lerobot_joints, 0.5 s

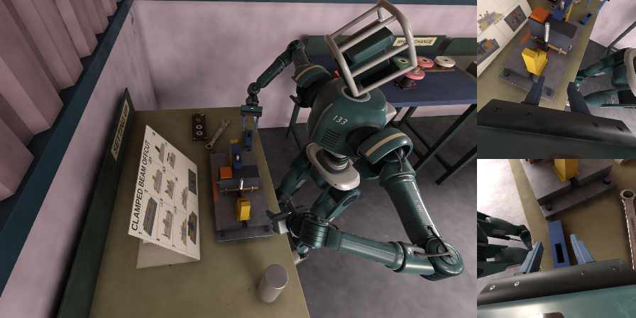R joints 82 115 -116 129 -55 40 -82, 259 -323 58, 33 65 -69, 89 -46 0, 54. L joints 74 73 -74 110 -55 67 -61, 408 207 184, -1 -72 -69, -100 1 0, 44. Torso joints 468. Base. Camera 712 516 896, -29 -60 -75, -92 38 5
{"right_j1.pos": 81.9, "right_j2.pos": 115.4, "right_j3.pos": -115.6, "right_j4.pos": 128.7, "right_j5.pos": -55.1, "right_j6.pos": 39.7, "right_j7.pos": -81.5, "right_grip.pos": 49, "left_j1.pos": 74.5, "left_j2.pos": 72.8, "left_j3.pos": -73.5, "left_j4.pos": 110.2, "left_j5.pos": -54.7, "left_j6.pos": 67.3, "left_j7.pos": -60.6, "left_grip.pos": 40, "t1.pos": 467.6, "forward.pos": 0.0, "left.pos": 0.0, "turn_left.pos": 0.0}

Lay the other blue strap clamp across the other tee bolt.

{"right_j1.pos": 81.5, "right_j2.pos": 114.7, "right_j3.pos": -116.3, "right_j4.pos": 128.6, "right_j5.pos": -55.6, "right_j6.pos": 38.6, "right_j7.pos": -81.8, "right_grip.pos": 49, "left_j1.pos": 74.5, "left_j2.pos": 72.7, "left_j3.pos": -73.5, "left_j4.pos": 110.2, "left_j5.pos": -54.7, "left_j6.pos": 67.3, "left_j7.pos": -60.6, "left_grip.pos": 40, "t1.pos": 467.9, "forward.pos": 0.1, "left.pos": 0.2, "turn_left.pos": 0.0}
